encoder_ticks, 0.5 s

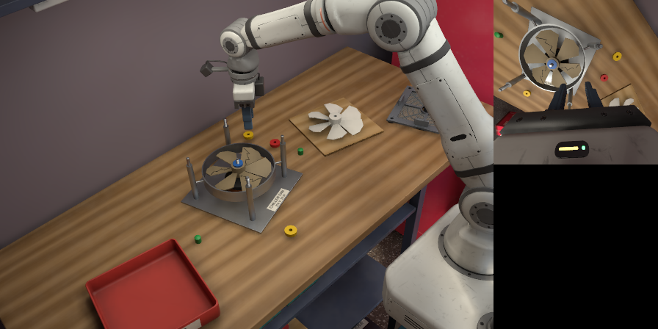R joints -15 29 85 0 65 -30, 621 151 182, 1 0 -100, 71 -70 1, 36. Torso joints 481. Camera -188 773 941, 60 -44 -66, -66 -75 -9
1875,2378,3017,2046,2793,1703,36,481

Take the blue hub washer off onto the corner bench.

1800,2405,3055,2048,2730,1597,36,481
